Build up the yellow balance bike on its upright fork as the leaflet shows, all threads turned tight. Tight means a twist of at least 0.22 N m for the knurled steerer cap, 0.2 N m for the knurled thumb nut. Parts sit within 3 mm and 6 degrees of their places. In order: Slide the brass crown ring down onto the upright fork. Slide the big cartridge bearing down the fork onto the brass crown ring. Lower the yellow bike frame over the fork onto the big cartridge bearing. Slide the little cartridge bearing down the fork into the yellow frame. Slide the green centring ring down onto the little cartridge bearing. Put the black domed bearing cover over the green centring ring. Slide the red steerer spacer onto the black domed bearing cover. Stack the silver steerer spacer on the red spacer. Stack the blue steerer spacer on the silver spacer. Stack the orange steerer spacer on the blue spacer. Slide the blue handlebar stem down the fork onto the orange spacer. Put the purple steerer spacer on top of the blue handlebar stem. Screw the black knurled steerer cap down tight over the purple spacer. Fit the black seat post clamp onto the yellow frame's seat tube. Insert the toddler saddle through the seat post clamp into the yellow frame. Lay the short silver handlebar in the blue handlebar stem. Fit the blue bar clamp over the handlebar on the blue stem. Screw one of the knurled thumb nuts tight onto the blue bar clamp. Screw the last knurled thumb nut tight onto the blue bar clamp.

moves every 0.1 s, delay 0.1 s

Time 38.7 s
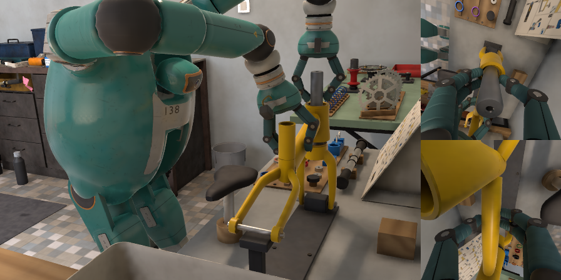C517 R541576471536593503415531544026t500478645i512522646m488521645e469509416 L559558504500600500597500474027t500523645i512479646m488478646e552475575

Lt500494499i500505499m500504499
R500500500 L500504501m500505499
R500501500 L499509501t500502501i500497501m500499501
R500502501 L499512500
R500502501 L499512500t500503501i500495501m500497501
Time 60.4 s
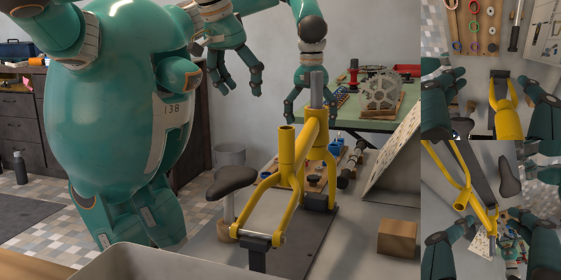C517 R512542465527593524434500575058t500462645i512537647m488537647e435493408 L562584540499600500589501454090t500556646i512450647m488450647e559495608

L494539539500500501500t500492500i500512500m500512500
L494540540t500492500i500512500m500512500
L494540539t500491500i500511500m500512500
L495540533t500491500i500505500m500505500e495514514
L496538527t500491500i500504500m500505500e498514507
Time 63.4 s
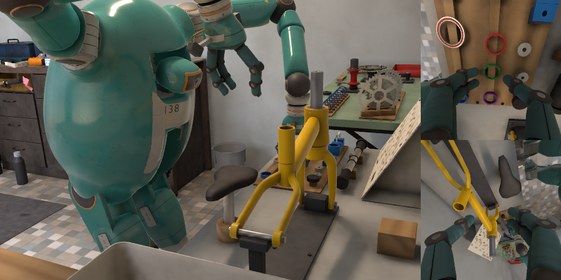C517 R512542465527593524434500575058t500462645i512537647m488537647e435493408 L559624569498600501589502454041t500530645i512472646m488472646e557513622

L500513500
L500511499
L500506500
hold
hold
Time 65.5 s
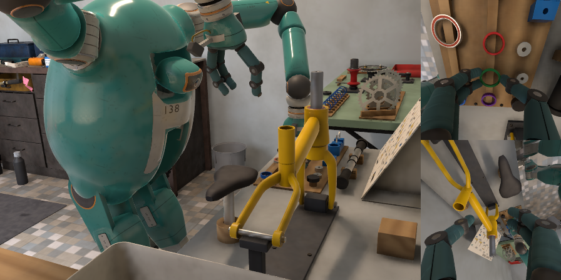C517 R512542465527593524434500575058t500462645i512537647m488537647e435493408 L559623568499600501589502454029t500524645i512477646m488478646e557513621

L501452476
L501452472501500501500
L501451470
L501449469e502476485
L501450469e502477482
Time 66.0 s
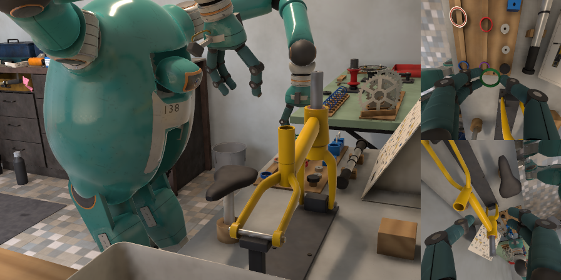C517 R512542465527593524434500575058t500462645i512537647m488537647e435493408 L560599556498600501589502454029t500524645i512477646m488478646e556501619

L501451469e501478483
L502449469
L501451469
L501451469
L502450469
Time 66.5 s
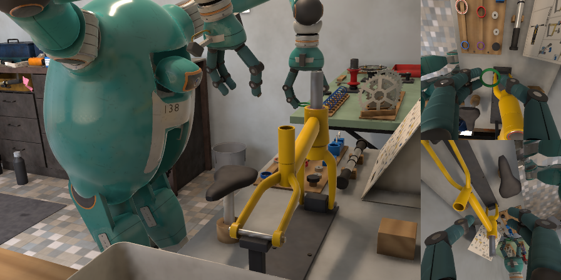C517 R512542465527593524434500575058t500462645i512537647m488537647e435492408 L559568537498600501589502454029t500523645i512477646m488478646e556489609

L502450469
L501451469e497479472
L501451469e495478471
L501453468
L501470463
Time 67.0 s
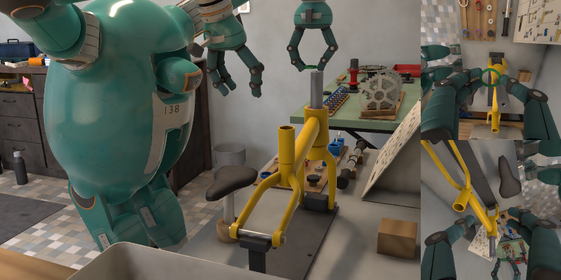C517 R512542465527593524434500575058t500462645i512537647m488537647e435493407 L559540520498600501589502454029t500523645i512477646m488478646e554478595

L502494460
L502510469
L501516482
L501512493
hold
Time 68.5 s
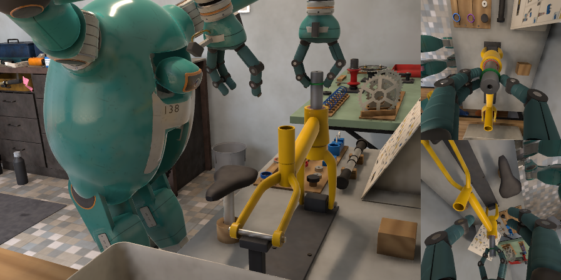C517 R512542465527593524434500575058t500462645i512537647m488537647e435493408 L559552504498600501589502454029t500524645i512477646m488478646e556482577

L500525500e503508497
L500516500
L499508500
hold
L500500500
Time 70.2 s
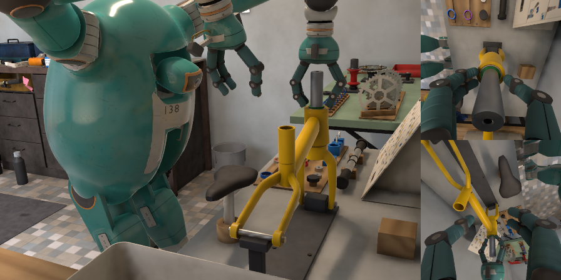C517 R512542465527593524434500575058t500462645i512537647m488537647e435493408 L559562504498600501589502454044t500531645i512470646m488470647e558487576

L502494504
L504488508
L508489516
L511493523
L510496523
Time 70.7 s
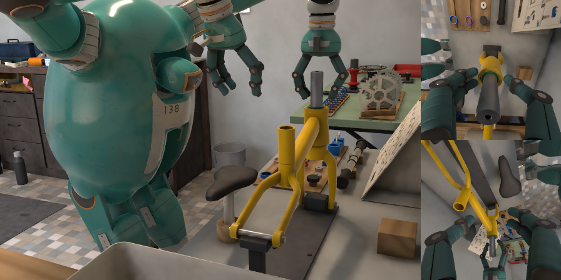C517 R512542465527593524434500575058t500462645i512537647m488537647e435493408 L562558509498600501589502454045t500531645i512470646m488469647e558485581

L507497517
L504499508
hold
hold
hold
Li500499500
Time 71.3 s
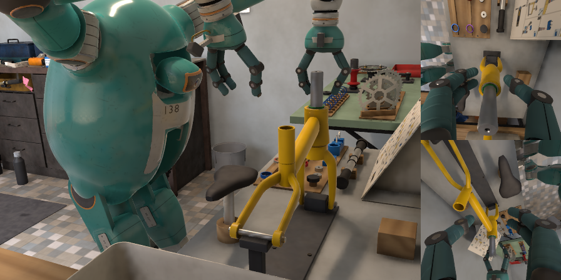C517 R512542465527593524434500575058t500462645i512537647m488537647e435493408 L565557515498600501589502454045t500531645i512470646m488469647e558485588

Lt500506502i500493502m500494502
Lt500521504i500479504m500480503
Lt500534503i500470503m500466502
Lt500536498i500464498m500465498
Lt500526496i500474496m500474496
Lt500514496
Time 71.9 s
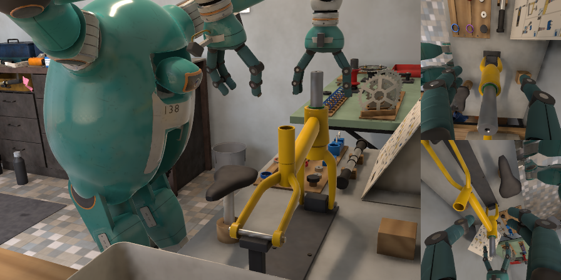C517 R512542465527593524434500575058t500462645i512537647m488537647e435493408 L565557515498600501589502454114t500567648i512436649m488435649e558485588

hold
hold
L499506510500502500500t500496500i500504500m500504500
L498513521500504500500t500487500i500512500m500512500
L497520532500505500500i500512500m500512500
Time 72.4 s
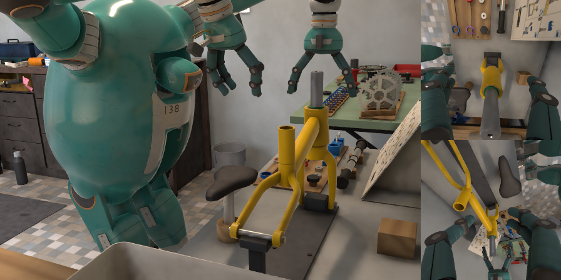C517 R512542464527593524434500575058t500462645i512537647m488537647e435493408 L565559518498600501588502452126t500573646i512429647m488429647e558485589

L496525539500506500500t500490500i500511500m500511500
L496528543500507500500t500493500i500511500m500511500e495508538
L496529546500507500500t500494500i500511500m500512500e492508540
L495529547500507500500t500494500i500511500m500511500e490509540
L495529546500507500500t500494500i500511498m500511498
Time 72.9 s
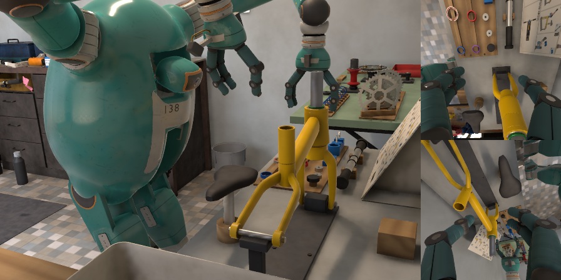C517 R512542465527593524434500575058t500462645i512537647m488537647e435492408 L563573540498600501581502442093t500558646i512448647m488448647e557490608

L496529545500508499500t500493499i500511493m500512493
L496529545500508499500t500492499i500512488m500512488
L495529546500507500500t500491498i500506493m500506493
L495529545500507500500t500491495i500504493m500504493
L496529545500507500500t500491492i500502496m500502496
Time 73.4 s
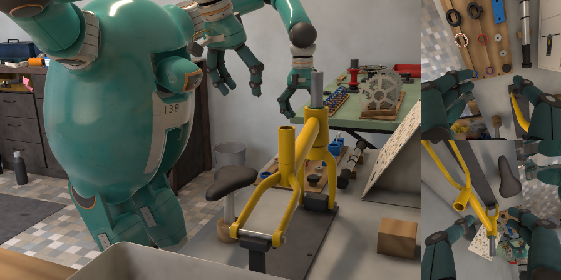C517 R512542465527593524434500575058t500462645i512537647m488537647e435493408 L562588563499600501573501432067t500548645i512464637m488464637e550496629

L496529545499507500500
L496529546499507500500t500495493
L496529546500507499500t500496494
L496529546500507499500t500497498i500501500m500501500
L496529544500507500500t500497502i500504499m500504499
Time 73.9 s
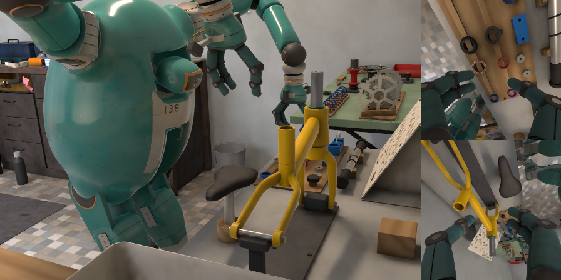C517 R512542465527593524434500575058t500462645i512537647m488537647e435493408 L560605592500600500562500422053t500536634i512466633m488466633e539500644

L496531539500507500500t500500499i500501500m500500499
L497532532500505499500t500500498i500499500m500499500
L498529519500503499500e506506496
L499522507i500499500e511506492
L501512501t500500499
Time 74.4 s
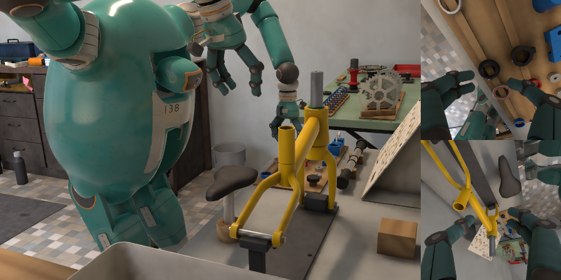C517 R512542465527593524434500575058t500462645i512537647m488537647e435492408 L559622608500600500554500416052t500535633i512466633m488466633e536503648

hold
hold
hold
L499506500
L498512501
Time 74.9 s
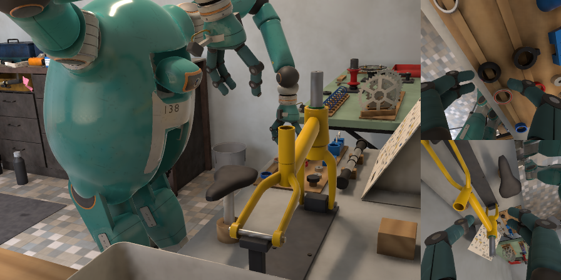C517 R512542465527593524434500575058t500462645i512537647m488537647e435493408 L559624608500600500554500416052t500535632i512466633m488466633e538504646

L498514501
L499513500
L499512500
L500511500
L500506500
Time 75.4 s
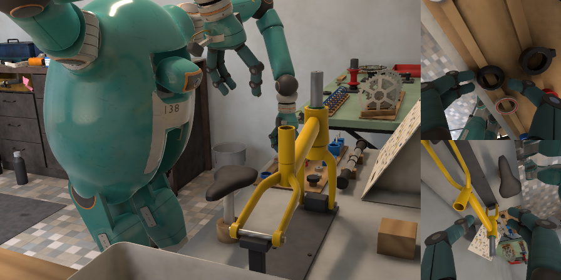C517 R512542465527593524434500575058t500462645i512537647m488537647e435493408 L558631609500600500554500416052t500535632i512466633m488466633e541508644

hold
hold
Lt500496498i500504498m500504498
Lt500496500i500502500m500502500
Lt500497500i500502500m500502500
Lt500499499i500502499m500502499
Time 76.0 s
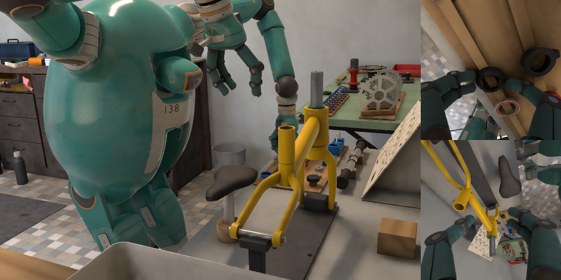C517 R512542465527593524434500575058t500462645i512537647m488537647e435493408 L558632609500600500554500416046t500532631i512468633m488468632e542509643

Lt500498498i500503498m500503498
hold
Lt500497499i500505499m500505499
Lt500494500i500505500m500505500
Lt500499500i500501500m500502500
Lt500497499i500501499
Lt500495497i500503498m500502498
Lt500493497i500505498m500503498
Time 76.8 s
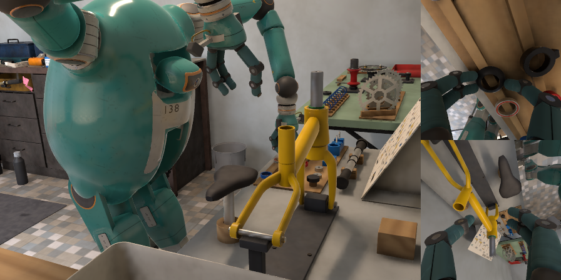C517 R512542465527593524434500575058t500462645i512537647m488537647e435493408 L558632609500600500554500416041t500530630i512471631m488473631e542509643

Lt500494498
Lm500504499
hold
hold
L500488500
L500476498
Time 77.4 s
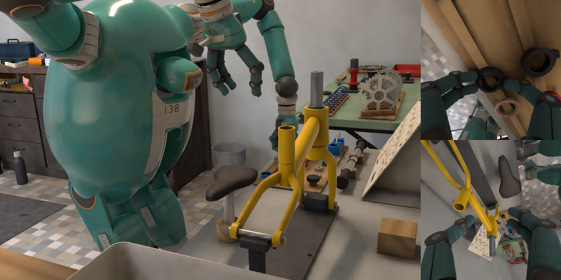C517 R512542465527593524434500575058t500462645i512537647m488537647e435493408 L558632609500600500554500416040t500529630i512472630m488472630e542509643

L501466490500498500500
L501462479500497500500
L502460469500496501500
L502460461500494501500
L501461458500494500500
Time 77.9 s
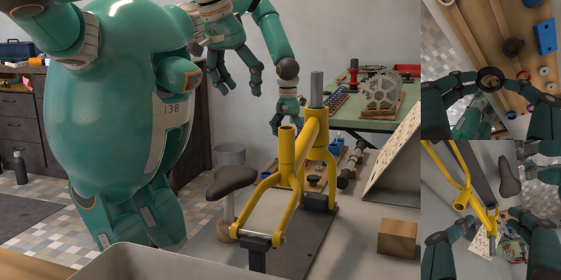C517 R512542465527593524434500575058t500462645i512537647m488537647e435493408 L559614600500600500557500418040t500529630i512472630m488472630e536502647

L501462458500494500500e511491487
L502461459500494501500e515490484
L502461459500494501500e517489481
L501463458501494501500
L502460458500493500500
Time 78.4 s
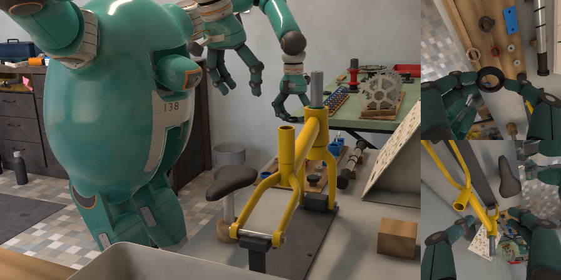C517 R512542465527593524434500575058t500462645i512537647m488537647e435492408 L559593577500600500567500426040t500529630i512472630m488472630e542497640

L502460458500493500500
L502461458500494500500
L503462459500494500500
L502462459500494500500e512482469
L502462458500494500500e511481464
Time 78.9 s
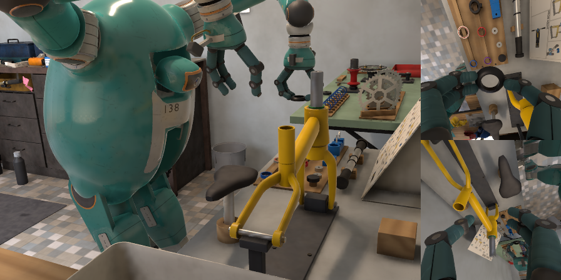C517 R512542465527593524434500575058t500462645i512537647m488537647e435492408 L559571554500600500576500435040t500529630i512472630m488472630e550490625

L502461458500494500500e509482463
L502461458500494500500
L502461458500494500500
L502464457499493500500
L502468454499493500500
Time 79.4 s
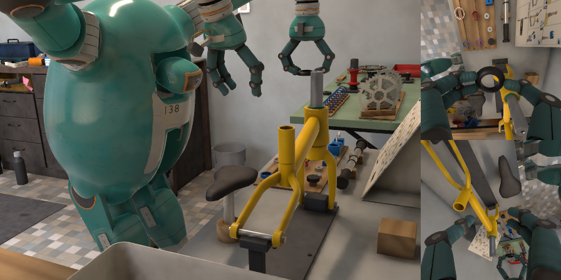C517 R512542465527593524434500575058t500462645i512537647m488537647e435493408 L559549530500600501583500444040t500529630i512472630m488473630e554480604

L502480452500494500500
L502491452500495500500
L502503465500496500500e500500465
L502509479e500502479
L501507492e501503492
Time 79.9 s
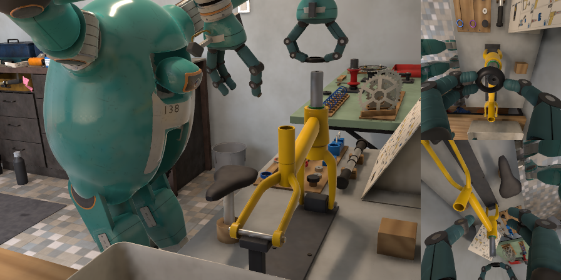C517 R512542464527593524434500575058t500462645i512537647m488537647e435493408 L559540506499600501588501453040t500529630i512472630m488473630e554477581

Le501502499
L500500500
L500500500
L500502500500499500500
L501504500
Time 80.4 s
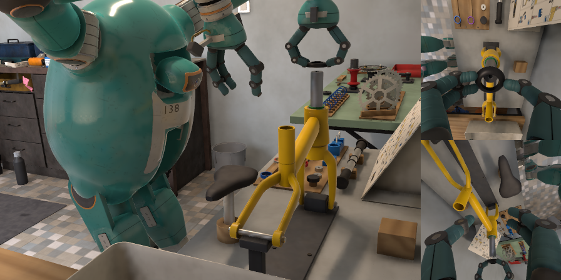C517 R512542465527593524434500575058t500462645i512537647m488537647e435493408 L559542504500600500589500454040t500529630i512472630m488473630e554478578

L501507500
L500510499
L500513499
L500520500
L500528500
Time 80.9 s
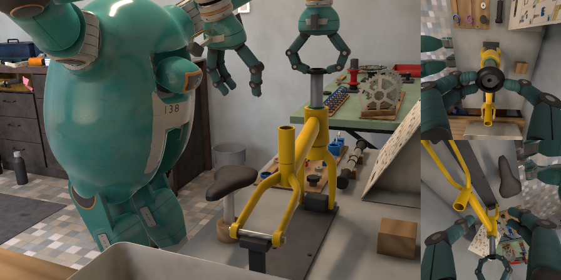C517 R512542465527593524434500575058t500462645i512537647m488537647e435493408 L559547504500600500589500454040t500529630i512472630m488472630e555480578

L500533500
L500533500
L500527500
L500518500
L500509500e500501499
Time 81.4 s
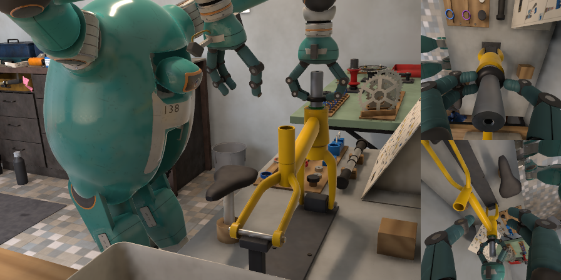C517 R512542465527593524434500575058t500462645i512537647m488537647e435493408 L559563504500600500589500454040t500529630i512472630m488473630e558487576

hold
Li500504499
Lt500496498i500503500m500502499
Lt500497499i500502500m500502500
Lt500499500i500501500m500501500
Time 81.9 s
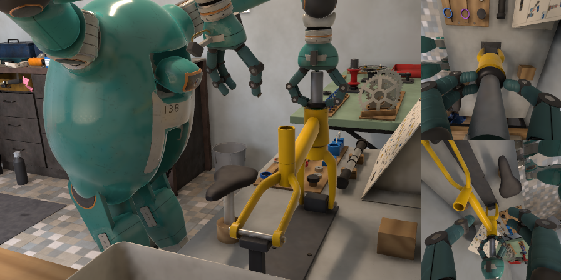C517 R512542465527593524434500575058t500462645i512537647m488537647e435493408 L559565504500600500589500454039t500528630i512472631m488473630e558487576

Lt500501500i500499500m500499500
Lt500502500i500498500m500498500
L500500500t500504500i500497500m500496500
Lt500505501i500496502m500495501
Lt500505503i500495504m500494504
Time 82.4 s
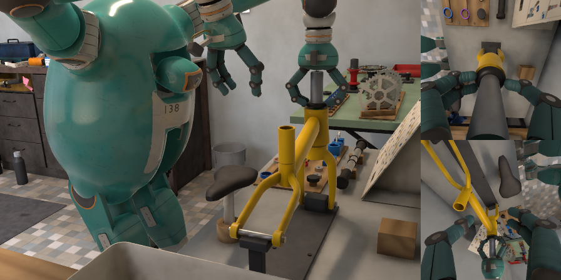C517 R512542465527593524434500575058t500462645i512537647m488537647e435493408 L559565504500600500589500454043t500530630i512470631m488470631e558487576

hold
Lt500502502
hold
L500499501
L502493504
L504488508
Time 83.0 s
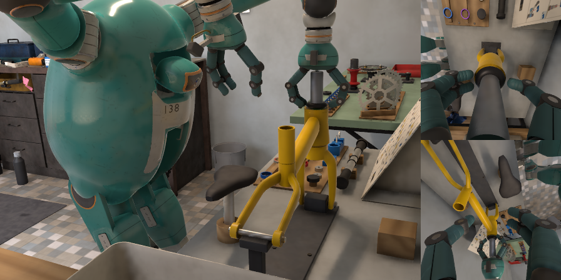C517 R512542465527593524434500575058t500462645i512537647m488537647e435493408 L559565504500600500589500454054t500535633i512465635m488464635e558487576

L508489517
L511493524
L510496522
L507498516
L504499509
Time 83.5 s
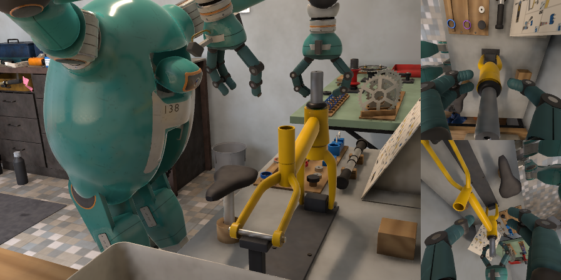C517 R512542465527593524434500575058t500462645i512537647m488537647e435493408 L564560513500600500589500454054t500535633i512465635m488464635e558485585

hold
hold
hold
Lt500502502i500498502m500499502
Lt500509508i500490508m500490508
Lt500525513i500476512m500476512
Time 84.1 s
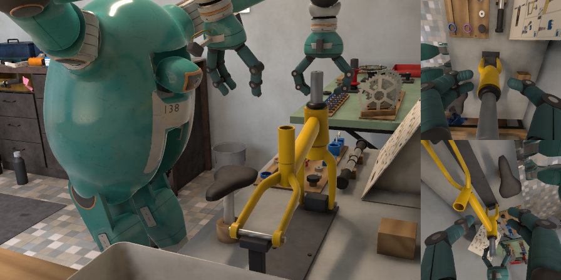C517 R512542465527593524434500575058t500462645i512537647m488537647e435493408 L565560515500600500589500454055t500536633i512464635m488464635e558485588

Lt500531511i500468510m500467510
Lt500526506i500472504m500472504
Lt500516500
Lt500509498m500495499
Lt500504499
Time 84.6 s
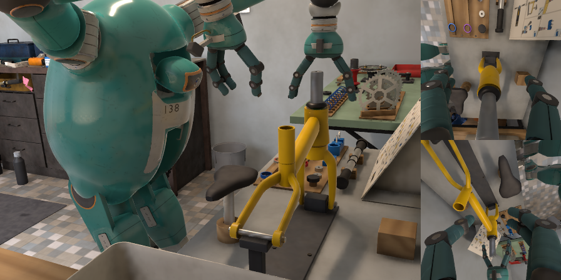C517 R512542465527593524434500575058t500462645i512537647m488537647e435493408 L565560515500600500589500454126t500572646i512426647m488426647e558485588

hold
L500504504t500489500i500509500m500508500
L500511513t500488500i500512500m500512500
L500519523t500489500i500511500m500512500
L499525532t500493499i500510499m500511499
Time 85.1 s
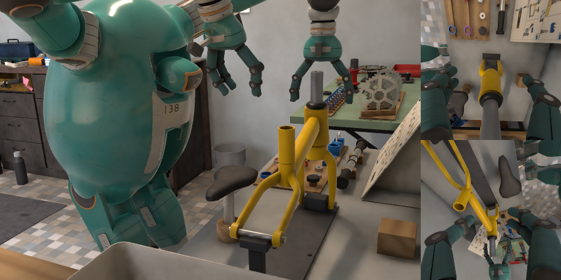C517 R512542465527593524434500575058t500462645i512537647m488537647e435492408 L565563519500600500589500454112t500564646i512436647m488436647e558486590

L499530539t500494500i500511500m500511500e498508532
L500532541500500501500t500494500i500511500m500511500
L499534542t500494500i500512500m500512500
L499533542t500493500i500511500m500512500
L499533542t500493500i500511500m500512500
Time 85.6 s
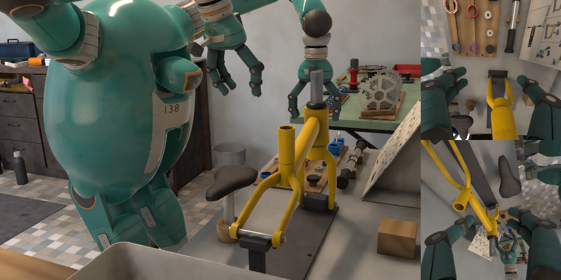C517 R512542465527593524434500575058t500462645i512537647m488537647e435493408 L565579538499600500589501454089t500556646i512449647m488450647e558492607

L500533541t500492500i500512500m500512500
L500534541t500492500i500512500m500512500
L499534542t500491500i500512500m500511500e490510525
L499533542500500501500t500491500i500505500m500505500e489508524
L500532541t500491500i500505500m500504500e490510520
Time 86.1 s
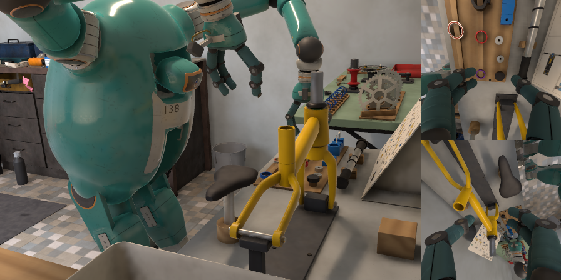C517 R512542465527593524434500575058t500462645i512537647m488537647e435493408 L566599564499600500589501454058t500543646i512468647m488469647e554499623

L500534538t500488500
L499536532t500499500
L500532523t500496499i500506499m500505499
L500526511i500501500m500501500
L499517503t500493499i500503499m500503499
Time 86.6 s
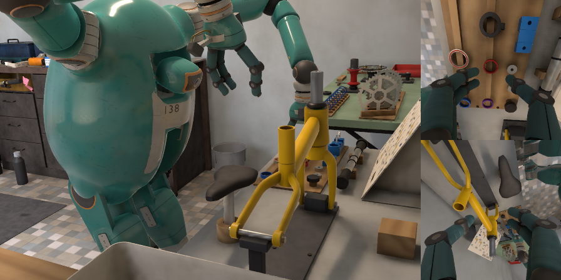C517 R512542465527593524434500575058t500462645i512537647m488537647e435493408 L566617581498600501589502454044t500534646i512473647m488473646e551505631

L500508501t500497500i500498500m500498500
Li500501500m500501500
Lt500499500i500498500m500498500
hold
Lt500499500
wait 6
L501506499
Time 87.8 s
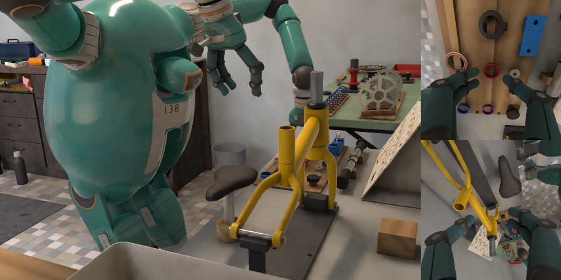C517 R512542465527593524434500575058t500462645i512537647m488537647e435493408 L566620581498600501589502454041t500529645i512472646m488472646e552508630

L501513499
L501515500
L501513500
L500512500
L500510500
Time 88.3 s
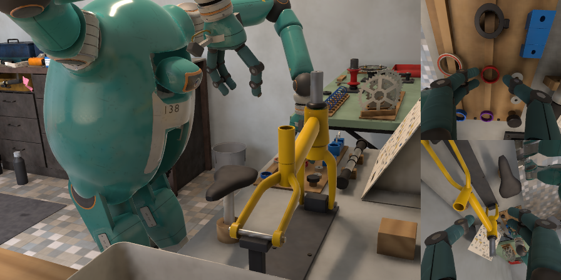C517 R512542465527593524434500575058t500462645i512537647m488537647e435493408 L567625581498600501589502454041t500529645i512472646m488472646e554511628

L500506500
L500502500
hold
Lt500496500i500504500m500503500
Lt500493500i500506500m500506500
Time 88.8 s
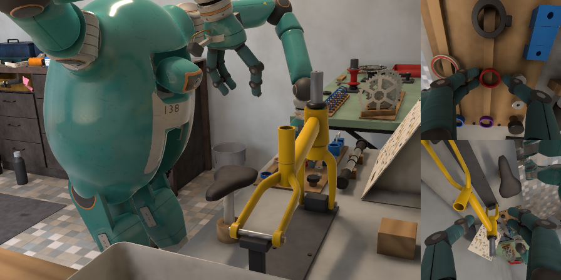C517 R512542465527593524434500575058t500462645i512537647m488537647e435493408 L567629581498600501589502454041t500529645i512472646m488472646e554513627

Lt500495499i500503500m500503500
Lt500498500i500502500
Lt500501500i500499500m500504500
hold
hold
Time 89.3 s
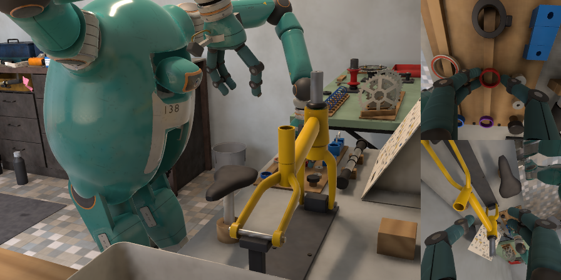C517 R512542465527593524434500575058t500462645i512537647m488537647e435493408 L567629581498600501589502454032t500525645i512475646m488477646e554513627

Lt500497500i500502500m500501500
Lt500491498i500506499m500503499
Lt500490497i500507498m500504498
Li500506498m500506498
Lt500491497i500508498m500508498
Lt500489496i500509497m500510497
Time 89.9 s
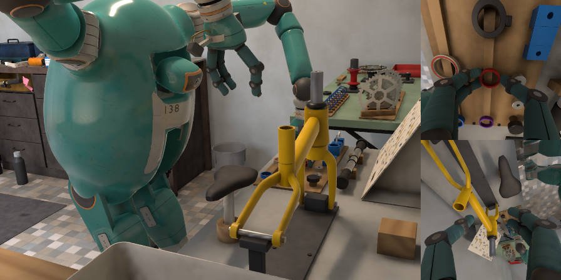C517 R512542465527593524434500575058t500462645i512537647m488537647e435493408 L567629581498600501589502454029t500523645i512477646m488478646e554513627

hold
Lt500488496i500510497m500510497
L500498500
L500488500
L500477499e495484505
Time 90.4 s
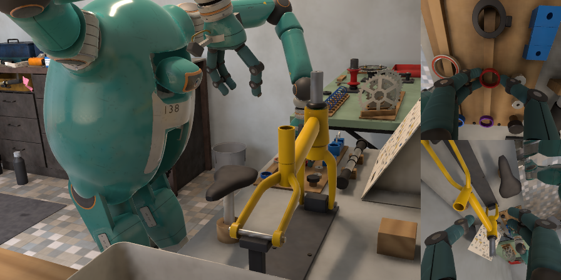C517 R512542465527593524434500575058t500462645i512537647m488537647e435493408 L567628581498600501589502454028t500523645i512477646m488478646e554513627

L499467493
L499459486
L498456478
L498454472t500487496m500511497
L499453470t500485495i500512497m500512496
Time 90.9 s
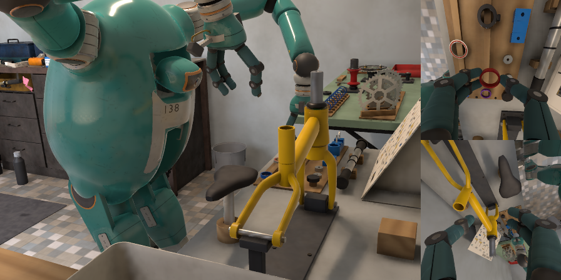C517 R512542465527593524434500575058t500462645i512537647m488537647e435493408 L566607574498600500589502454028t500523645i512477646m488478646e551503630

L499453470t500487496i500510498m500511497e502482489
L498454470t500485495i500512497m500512496e503480486
L498453469t500487496i500510497m500511497
L498453469
L499453470501500500500t500488496m500510497
